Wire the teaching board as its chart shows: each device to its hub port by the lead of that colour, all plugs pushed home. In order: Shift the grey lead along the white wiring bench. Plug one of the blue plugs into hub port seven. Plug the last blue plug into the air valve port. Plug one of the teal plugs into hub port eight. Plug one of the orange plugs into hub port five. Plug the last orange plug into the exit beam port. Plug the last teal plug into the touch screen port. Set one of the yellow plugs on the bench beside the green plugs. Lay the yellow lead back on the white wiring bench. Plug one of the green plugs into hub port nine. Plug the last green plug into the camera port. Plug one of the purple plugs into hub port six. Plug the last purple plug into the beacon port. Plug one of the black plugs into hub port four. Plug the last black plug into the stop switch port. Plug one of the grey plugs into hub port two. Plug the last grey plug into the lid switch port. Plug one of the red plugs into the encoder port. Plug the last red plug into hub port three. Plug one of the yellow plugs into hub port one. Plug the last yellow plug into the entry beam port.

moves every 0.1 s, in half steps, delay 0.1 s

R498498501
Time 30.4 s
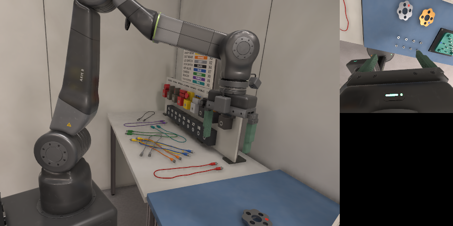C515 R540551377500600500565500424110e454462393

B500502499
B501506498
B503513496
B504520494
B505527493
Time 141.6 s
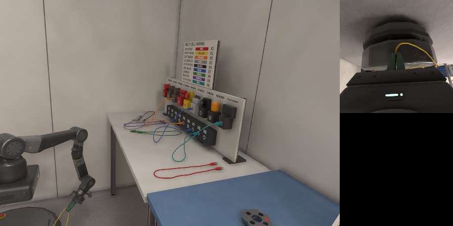C515 R341770573453570446576500435003e351634605

R543380500507500494500
R542376493507500492500
R542376487511504489500
R540376481513504490500
R539376477513506488500
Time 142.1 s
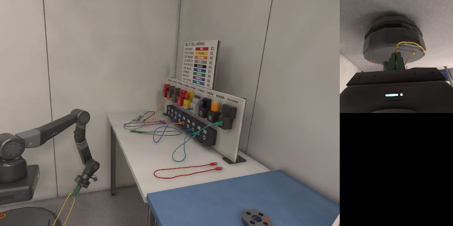C515 R353736571458578454574500433003e357596596

R541378473514506486500
R540378469514508486500
R539378466515508484500
R539380462515508484500
R540382458516508483500
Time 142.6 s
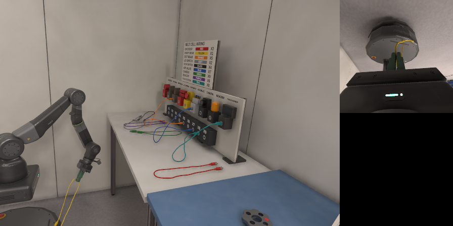C515 R363706565466588467570501429003e356565578

R540384453516510483500
R541384452516510483500
R540386447514510480500
R540388443514510480500
R539390440514510480500
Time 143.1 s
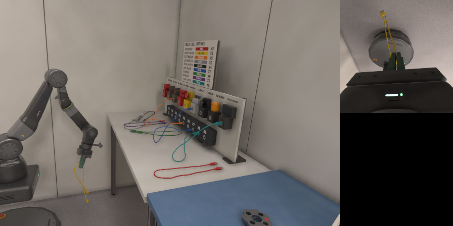C515 R376670550482597486562500422003e339532542

R540392438514512480500
R538394436513512479500
R538396431513510477500
R537396429513510479500
R536398426513510479500
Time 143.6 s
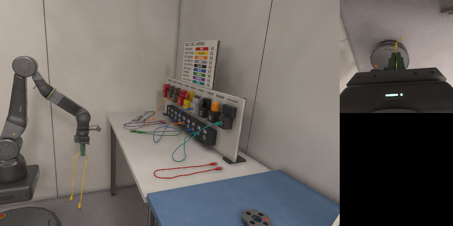C515 R386644534499600500555501416003e319522522

R537400424511510478500
R535400422510510480500
R534402421510510480500
R534402419509510482500
R532402418507510483500
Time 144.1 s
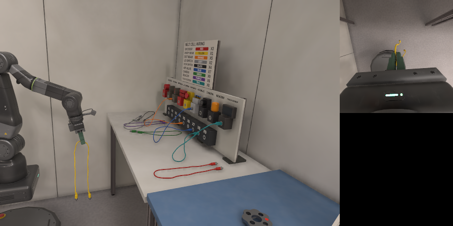C515 R395616513519598511547501412003e300519512

R531402417507508483500
R530402419507508483500
R528402419506508485500
R527400422504506489500
R525396426504504491500
